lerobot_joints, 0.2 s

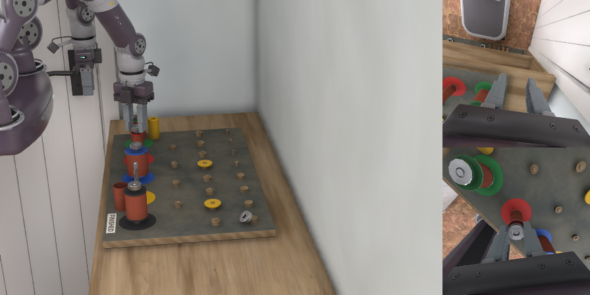R joints -46 31 33 82 0 34 164, 353 113 119, 0 0 -100, 89 -47 0, 28. L joints 40 -2 35 135 -2 11 -38, 216 320 163, 0 1 -100, 0 100 1, 38. Torso joints 801. Base. Camera 428 -1650 798, 8 92 -39, 100 -10 -2
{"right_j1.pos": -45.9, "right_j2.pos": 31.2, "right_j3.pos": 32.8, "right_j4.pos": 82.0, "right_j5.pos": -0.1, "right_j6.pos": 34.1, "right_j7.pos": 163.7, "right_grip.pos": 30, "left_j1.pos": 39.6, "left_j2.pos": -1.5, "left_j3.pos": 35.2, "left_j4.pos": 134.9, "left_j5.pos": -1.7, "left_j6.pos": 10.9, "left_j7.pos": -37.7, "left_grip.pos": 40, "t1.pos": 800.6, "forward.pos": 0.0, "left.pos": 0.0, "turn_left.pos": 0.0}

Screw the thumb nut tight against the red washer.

{"right_j1.pos": -46.0, "right_j2.pos": 31.1, "right_j3.pos": 32.9, "right_j4.pos": 82.2, "right_j5.pos": -0.3, "right_j6.pos": 33.8, "right_j7.pos": 158.2, "right_grip.pos": 21, "left_j1.pos": 39.6, "left_j2.pos": -1.5, "left_j3.pos": 35.2, "left_j4.pos": 134.9, "left_j5.pos": -1.7, "left_j6.pos": 10.9, "left_j7.pos": -37.7, "left_grip.pos": 40, "t1.pos": 800.7, "forward.pos": -0.1, "left.pos": -0.1, "turn_left.pos": 0.0}
